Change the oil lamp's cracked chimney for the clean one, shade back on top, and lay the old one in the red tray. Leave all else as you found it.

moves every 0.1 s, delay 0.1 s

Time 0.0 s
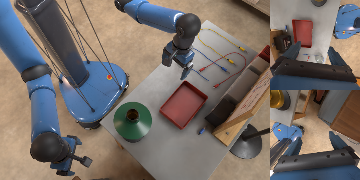C567 R446693263503600496486497401094e412661334 L541679347499600492434506575094e493648410

hold
B502500495
B509501481
B517502465
B523502452
B525502444
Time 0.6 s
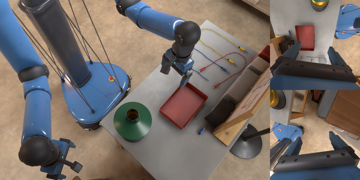C567 R436693258503600496477496403094e409661331 L539679333499600492442506581094e498648399

B526502443
B524502449
B518501461
B510501477
hold
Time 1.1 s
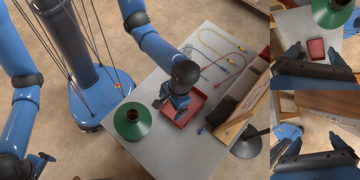C567 R419694250502600496461497408094e405661327 L533680306497600493456505590094e503648379

hold
hold
hold
hold
hold
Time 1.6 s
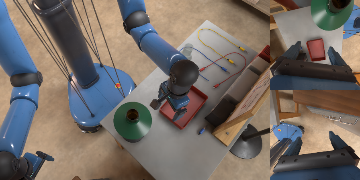C567 R419693251502600496461497408094e405661327 L533679307497600492456506590094e503648379

hold
hold
hold
R511496504499499499500 L495499504497497502500
R523493507498498497500 L491499507493494505500
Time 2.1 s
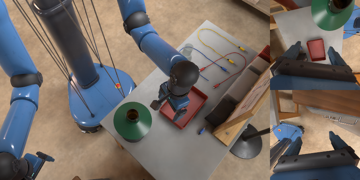C567 R421693251502600495461497408094e405661328 L532679307496599490455507589094e502649380

R536489512496497495500 L489500510490492507500
R545485516495497494497 L487499511489490508497
R548484520495497493500 L486499512489490509500
R548483522496496492495 L486498512488490509495
R546483525497495492500 L486498511488490509500
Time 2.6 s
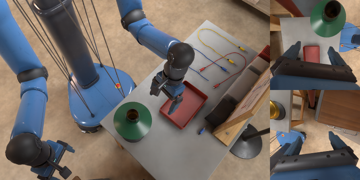C567 R444685260514598487466493406089e409663334 L525679313485594468438516577094e499657395

R544483528497496492500 L486498511489490508500
R543483530498496491500 L486498511489490508500
R541482533499495491500 L486498511488490509500
R538482536499495491500 L486498511488490509500
R536481538500495491496 L487497512488490509497
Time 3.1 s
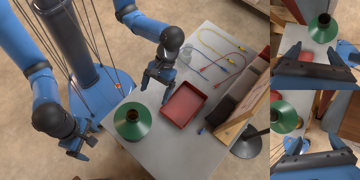C567 R468676277530594485473493404089e411664341 L517677319479581445421520559089e490664412

R533481540501495491500 L487497512488490508500
R531481542501494490495 L487497511489490508500
R528483543501494491500 L487497511489490509500
R526487540502495492500 L487497512488490509497
R521498526502496494500 L488497512488489508500
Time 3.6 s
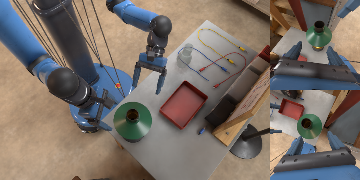C567 R484666300546588490482498402084e411665347 L510676326480563425409516538083e478666431

R515509511 L488497512488489508500
R508509503 L487497512488490508500
L488497512488490508500
R500500499 L488496512488490509500
L489496512489491508497
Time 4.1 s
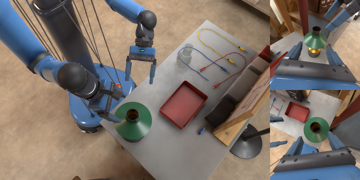C567 R488669303549587492484500401084e410665348 L503674332489542410401507515083e465663450

L491497511490492507500
L493498509492493505500
L496499504496496503500
hold
hold
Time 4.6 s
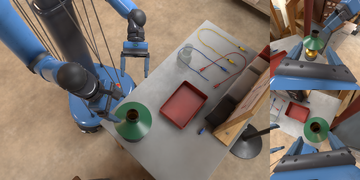C567 R488669303549587492484500401084e410665348 L500673336495531405400500505080e461659459

L500500500
hold
hold
R505507499
R510515497500500500496
R513521496
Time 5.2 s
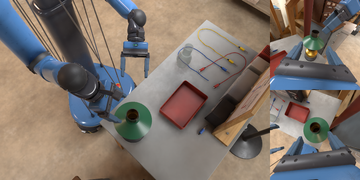C567 R490671302549587492484500401084e410665349 L500673336495531405400500505080e461659459

R514525496
R514526496
R514524497500500499496
R512519498500500499496
R508515499500500500496
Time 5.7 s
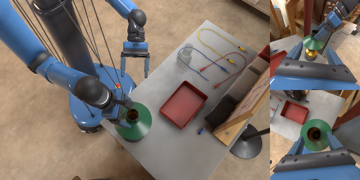C567 R498685300549587492484500401076e411665349 L500673336495531405400500505080e461659459

R504508499499500500496 L500500500
R501502500499500500497
R500500501500500500500
R500499500500500500496
hold
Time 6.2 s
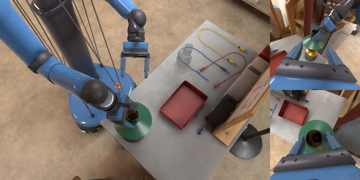C567 R499688300549587492484500401066e411665349 L500673336495531405400500505080e461659459

R500500500500500500496
hold
R500500501500500500496
hold
R500500500500500500496
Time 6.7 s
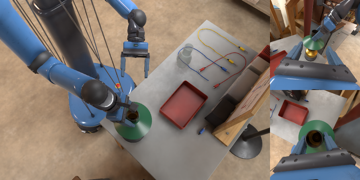C567 R499688300549587492484499401058e411665349 L500673336495531405400500505080e461659459

hold
R500500500500500500496
hold
R500500500500500500496
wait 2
R500491500
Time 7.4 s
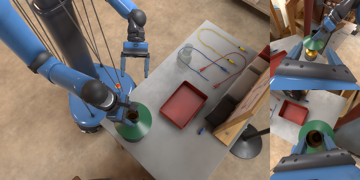C567 R499688300549587492484500401055e411665349 L500673336495531405400500505080e461659459

R500481500
R500470500
R500463500 L500500499
R499457497500501500500 L499501489
R497456491500502500500 L499503477
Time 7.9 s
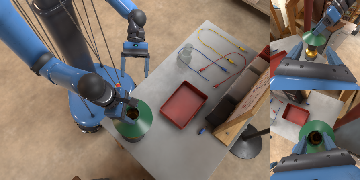C567 R499673300549587492484499401055e417664344 L500673335495531405400500505080e463660458

R492471475500505500500 L499504466
R485488459501508500500 L499504460
R476498455501510500500 L498503465
R468500460500512500500 L498502474
R459500471499513500500 L498501488
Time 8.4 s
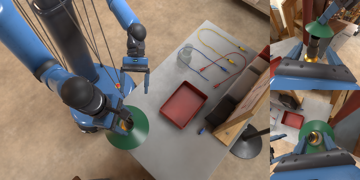C567 R491663282547587486471501404055e419662336 L500675317495531405400500505080e473665446

R454500483499513500500 L499499498
R452500495499512500500
R454501504499510500500
R464501506500507500500 L500500501
R476501505500505501500
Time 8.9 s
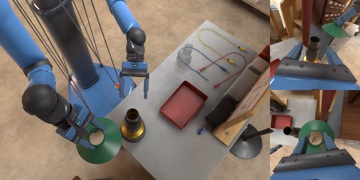C567 R466663277544586475451500413055e408665344 L499675315495531405400500505080e474665445

R488501502
R497500501
hold
hold
L500502494500500500495
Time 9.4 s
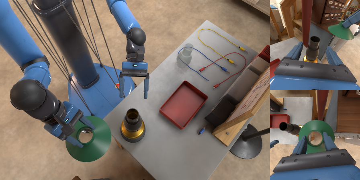C567 R462664278542587474448499414055e407665345 L499675315495531405400500505080e474665445

L499504486
L499506480
L499507477
L499508476
L499507477500500500496
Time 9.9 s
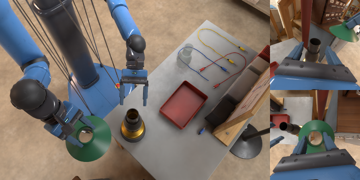C567 R462664278542587474448499414055e407665345 L499678306495531405400500505075e478666436

L499505481
L499504486500500500496
L499502493
L500501499500500500497
L500500501
